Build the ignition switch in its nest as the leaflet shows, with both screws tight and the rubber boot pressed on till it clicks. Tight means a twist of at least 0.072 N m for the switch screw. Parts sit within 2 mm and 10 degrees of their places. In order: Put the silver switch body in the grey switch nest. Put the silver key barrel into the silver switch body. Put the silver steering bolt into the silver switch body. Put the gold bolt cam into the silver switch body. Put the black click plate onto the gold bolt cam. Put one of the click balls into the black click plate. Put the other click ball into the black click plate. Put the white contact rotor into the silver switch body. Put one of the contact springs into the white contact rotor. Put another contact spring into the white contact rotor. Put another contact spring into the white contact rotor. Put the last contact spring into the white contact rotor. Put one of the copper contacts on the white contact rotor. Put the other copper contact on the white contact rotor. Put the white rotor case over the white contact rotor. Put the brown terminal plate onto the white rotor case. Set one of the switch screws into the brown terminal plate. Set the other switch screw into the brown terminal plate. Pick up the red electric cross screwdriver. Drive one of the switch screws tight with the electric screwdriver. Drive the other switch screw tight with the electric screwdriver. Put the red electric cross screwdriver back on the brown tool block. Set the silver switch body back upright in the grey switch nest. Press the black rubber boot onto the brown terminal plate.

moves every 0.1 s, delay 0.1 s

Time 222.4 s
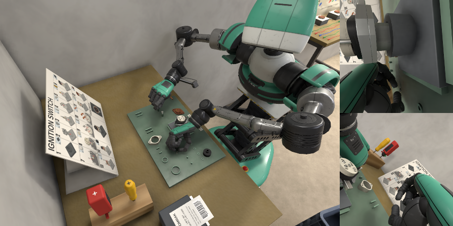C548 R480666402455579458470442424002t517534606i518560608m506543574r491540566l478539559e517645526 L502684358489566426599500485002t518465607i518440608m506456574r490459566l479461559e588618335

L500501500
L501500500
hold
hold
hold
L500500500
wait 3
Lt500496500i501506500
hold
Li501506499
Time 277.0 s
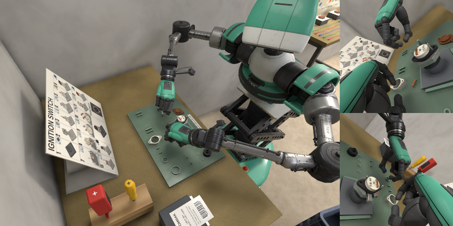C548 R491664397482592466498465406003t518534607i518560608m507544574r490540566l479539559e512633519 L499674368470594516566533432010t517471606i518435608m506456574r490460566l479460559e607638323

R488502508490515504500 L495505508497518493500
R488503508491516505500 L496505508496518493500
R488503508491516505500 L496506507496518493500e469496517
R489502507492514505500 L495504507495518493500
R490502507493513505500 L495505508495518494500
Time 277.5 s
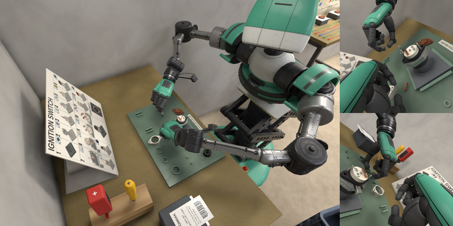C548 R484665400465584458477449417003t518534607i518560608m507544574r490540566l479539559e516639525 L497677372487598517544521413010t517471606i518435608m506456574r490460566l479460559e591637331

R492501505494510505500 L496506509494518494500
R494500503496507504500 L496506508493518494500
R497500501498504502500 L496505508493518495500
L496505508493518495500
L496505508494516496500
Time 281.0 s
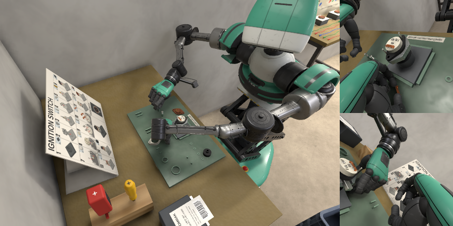C548 R480666402455579458470442424003t518534607i518560608m507544574r490540566l479539559e517642526 L495686378507600500494500400007t518469606i518438607m507456573r490460565l479460558e569636356

Li500504499m500500497r500500497
L500499500m500500497r500500497l501499498
L500497500m500500497r500500497l501499498
L500494500m500500497r500500497l500499498
L500491500
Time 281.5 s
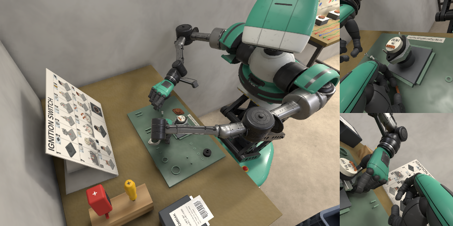C548 R480666402455579458470442424003t518534607i518560608m507544574r490540566l479539559e517642526 L495686378507600500495500400007t517469607i518438608m507456568r490460560l479459555e568636357

L500492500m500500497r500499498l500500498
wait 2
Lm500499499r499499499
hold
L501498500
L501491500
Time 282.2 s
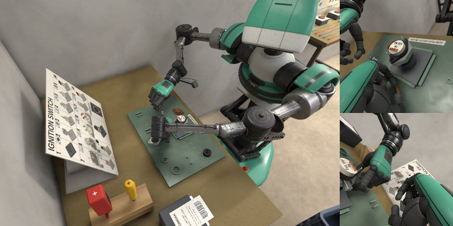C548 R480666402455579458470442424003t518534607i518560608m507544574r490540566l479539559e517642526 L494683378507600500494500400007t517469607i518438608m507455564r490458557l479459552e568635356

L501481501
L502468502e501482497
L504460504500499500500
L508464507500493500500
L512475510500486499500
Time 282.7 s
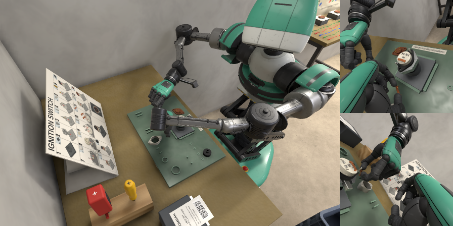C548 R480666402455579458470442424003t518534607i518560608m507544574r490540566l479539559e517642526 L495670379506600500496500400007t517469607i518438608m507455564r490458557l478459552e571628353

L515485511500481499500
L515490512501480500500
L516493514501480501500e528495470
L517494514501479500500e527492474
L517495514500479500500
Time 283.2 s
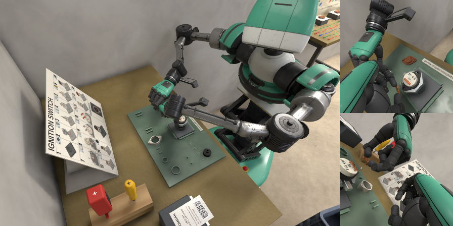C548 R480666402455579458470442424003t518534607i518560608m507544574r490540566l479539559e517642526 L503663386506600501528500404007t517469607i518438608m507455564r490458557l478459552e584625337

L516496514500481500500
L513500511501486500500
L509505507501491500500
L504511503
L501513501
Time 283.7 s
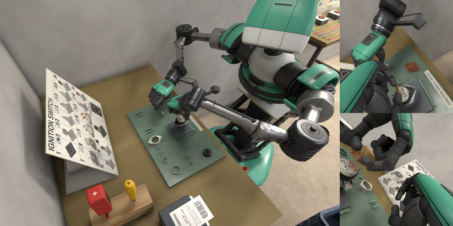C548 R481666402455579458470442424003t518534607i518560608m507544574r490540566l479539559e517642526 L509663391505600503551500414007t517469607i518438608m507455564r490458557l478459552e591623332

L500509500
L500503500500500500500
hold
hold
L500500500501499499500
L500500500502499498500
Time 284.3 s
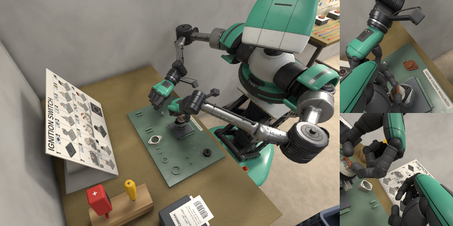C548 R481666402455579458470442424003t518534607i518560608m507544574r490540566l479539559e517642526 L509667391506600503552500415007t517469607i518438608m507455564r490458557l478459552e591625331

L500501500
L500502500
L500503500500500499500
L501503500
hold
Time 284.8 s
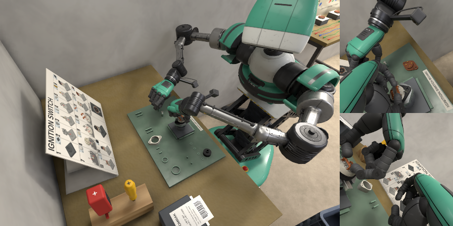C548 R481666402455579458470442424003t518534607i518560608m507544574r490540566l479539559e517642526 L509668391508600505553500415007t517469607i518438608m507455564r490458557l478459552e591626331

L500501500
hold
hold
hold
hold
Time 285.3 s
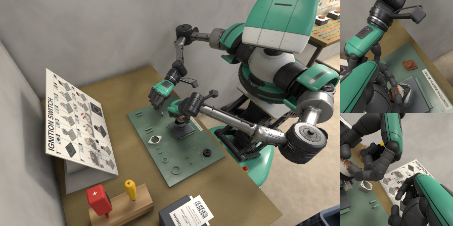C548 R481666402455579458470442424003t518534607i518560608m507544574r490540566l479539559e517642526 L509668391508600505553500415007t517469607i518439608m507455564r490458557l478459552e591626331

hold
Lt500498499i500502499
Lt501500500i500501500
Lt500501500i500499500
Lt500502500i500498500
Lt500503500i500497500
Lt500502500i500497500m500501504r500501503l500501502
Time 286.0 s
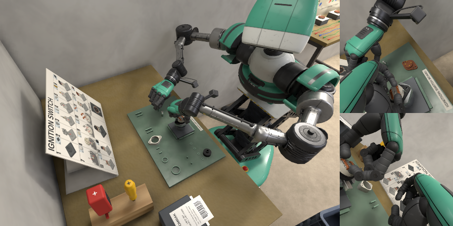C548 R480666402455579458470442424003t518534607i518560608m507544574r490540566l479539559e517642526 L509668391508600505553500415009t518470607i518437608m507455564r490458557l478459552e591626331

Lm500500506r501503503l501502503
Lm500500506r500501506l500501505
Lt500499500m500500505
Lm500501504r500499503l500500503
Lr500500502
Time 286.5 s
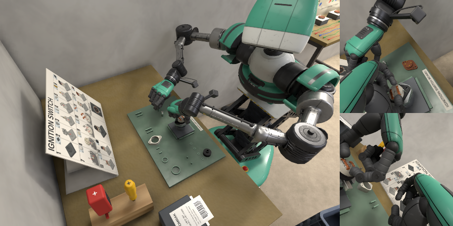C548 R480666402455579458470442424003t518534607i518560608m507544574r490540566l479539559e517642526 L509668391508600505553500415011t518471607i518435608m507456572r490460564l478461558e591626331

Lr500500502l501500502
hold
L500498500t499503500i499497500
L500492500t499508500i499492499
L498486499t498510500i499490500m500500501
L489487493499500502500t498508500i499492500e494493505
